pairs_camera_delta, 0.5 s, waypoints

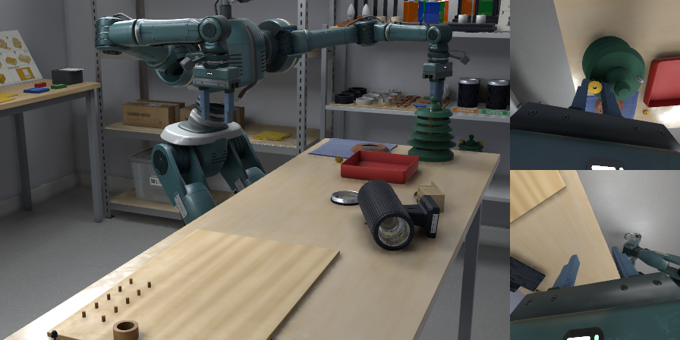R -92 -130 1684, 0 96 26, -81 -15 57, 61. L 583 -225 2233, 2 97 25, -68 19 -70, 24. Base. Camera 1311, -1 -96 -27

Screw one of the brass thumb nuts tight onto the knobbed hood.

R: position x=+0 y=+0 z=+0 | L: position x=-1 y=-2 z=-1 rotation rx=+0.0 ry=-61.4 rz=-16.0 grip=+15 | base forward=+0 left=+0 turn_left=+0.0
